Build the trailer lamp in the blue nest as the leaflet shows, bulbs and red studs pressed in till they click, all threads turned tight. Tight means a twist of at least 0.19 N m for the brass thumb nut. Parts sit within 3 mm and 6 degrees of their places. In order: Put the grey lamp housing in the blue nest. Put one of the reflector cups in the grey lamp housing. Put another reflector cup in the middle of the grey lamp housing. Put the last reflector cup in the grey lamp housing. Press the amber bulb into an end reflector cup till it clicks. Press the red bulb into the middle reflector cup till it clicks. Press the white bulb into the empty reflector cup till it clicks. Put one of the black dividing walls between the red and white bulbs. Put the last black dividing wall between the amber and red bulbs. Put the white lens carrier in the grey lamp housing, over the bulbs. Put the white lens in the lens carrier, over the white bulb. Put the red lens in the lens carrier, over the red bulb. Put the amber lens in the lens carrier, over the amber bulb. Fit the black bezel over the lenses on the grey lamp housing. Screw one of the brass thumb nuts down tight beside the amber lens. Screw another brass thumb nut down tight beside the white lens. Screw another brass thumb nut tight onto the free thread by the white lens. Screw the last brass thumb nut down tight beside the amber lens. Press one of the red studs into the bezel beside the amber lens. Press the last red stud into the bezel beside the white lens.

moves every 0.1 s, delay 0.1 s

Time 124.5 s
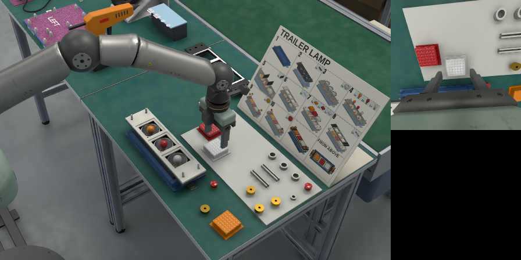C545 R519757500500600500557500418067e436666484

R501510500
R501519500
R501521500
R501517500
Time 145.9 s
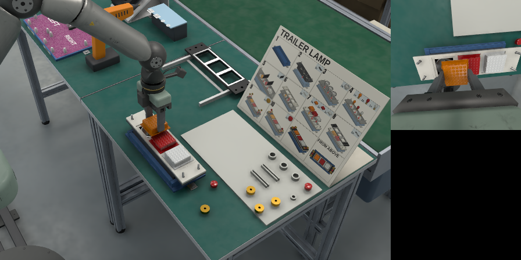C545 R472750510499600492557494418054e407633491

R493510510
R498505503
R500501501
R500500500
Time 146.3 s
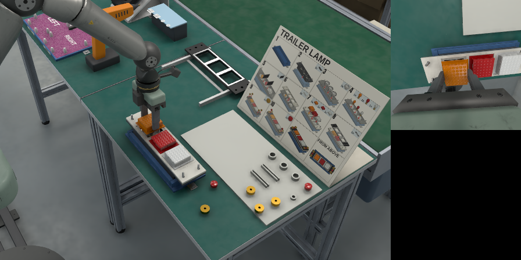C545 R470752513499600492557494418054e407634493

hold
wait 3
R500503500
R500507500
R500508499
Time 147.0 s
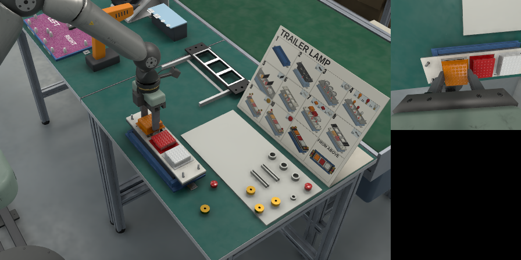C545 R470753513499600492557494418054e408635493

R500506500
R500503502
R500502503
R500502502505501499500
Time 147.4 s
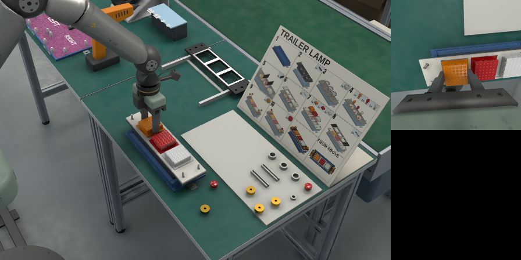C545 R470756513499600492557494418054e409636494

R501503500509501498500
R500502498506500499500
hold
R499501500
